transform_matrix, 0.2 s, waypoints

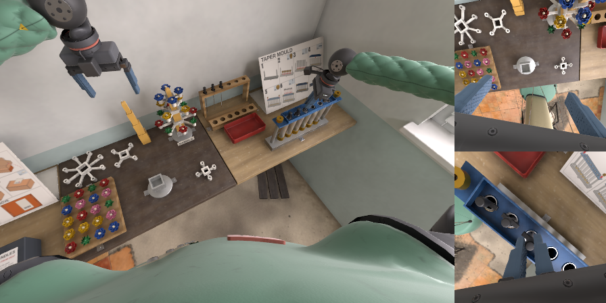R 705 -431 226, 7 20 -98, 96 -26 1, 12. L 588 251 471, 0 0 -100, 0 -100 0, 110. Base. Camera 132 -10 840, 52 -6 -85, -12 -99 0
right matrix: 0.256 0.964 0.066 0.705 0.943 -0.264 0.205 -0.431 0.215 0.010 -0.977 0.226; gripper: 0.012
left matrix: 1.000 0.001 -0.002 0.588 0.001 -1.000 -0.001 0.251 -0.002 0.001 -1.000 0.471; gripper: 0.110
base: 0.000 0.000 0.000

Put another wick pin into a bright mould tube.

right matrix: 0.257 0.964 0.065 0.705 0.942 -0.265 0.204 -0.431 0.214 0.009 -0.977 0.217; gripper: 0.000
left matrix: 1.000 0.001 -0.002 0.588 0.001 -1.000 -0.001 0.250 -0.002 0.001 -1.000 0.471
